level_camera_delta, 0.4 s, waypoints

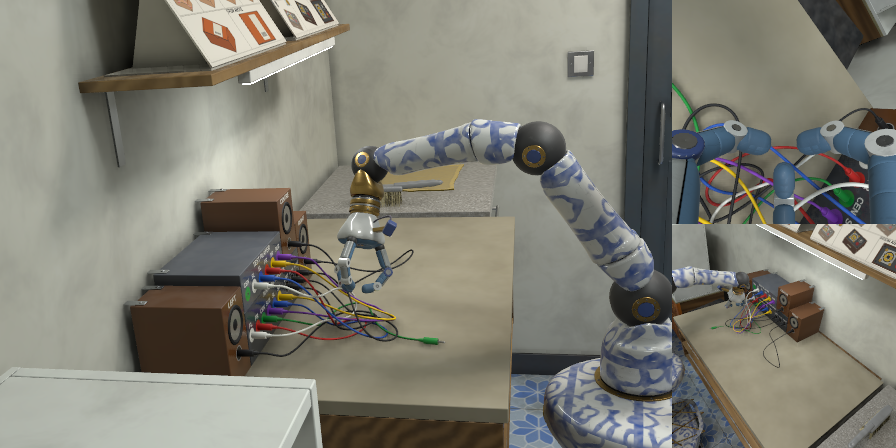R -13 572 1371, -20 85 -48, -97 -22 0, 24, tips 0 -20 133, 18 10 133, -17 10 133. Base. Camera 687, -3 30 95, 100 8 0

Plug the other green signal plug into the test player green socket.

R535519500504440502501t500500500i500500500m500500500 B500500500
